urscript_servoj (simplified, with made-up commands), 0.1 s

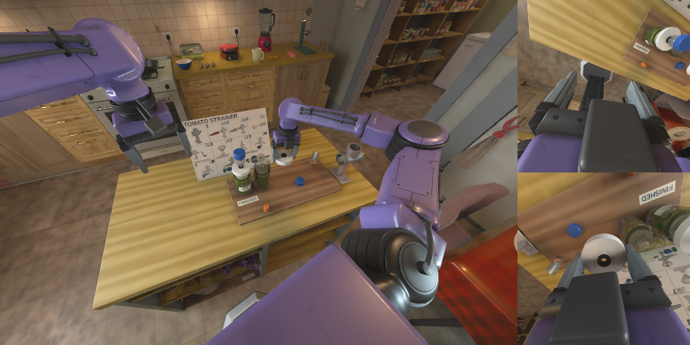R joints 115 71 59 96 -52 -100 -106, 503 -415 211, 0 0 -100, 37 93 0, 76. L joints 150 -5 41 73 14 -97 70, 489 -15 425, 0 0 -100, 0 -100 0, 94. Torso joints 826. Base. Camera 116 -42 719, 55 -35 -76, -54 -84 0
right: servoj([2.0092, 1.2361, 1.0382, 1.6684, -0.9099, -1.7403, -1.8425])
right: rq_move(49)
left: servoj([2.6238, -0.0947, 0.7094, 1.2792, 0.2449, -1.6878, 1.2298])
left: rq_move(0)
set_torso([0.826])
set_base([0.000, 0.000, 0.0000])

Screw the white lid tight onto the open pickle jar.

right: servoj([1.9548, 1.0798, 1.0979, 1.6174, -0.8730, -1.7260, -2.2925])
right: rq_move(76)
set_base([0.000, 0.000, 0.0003])
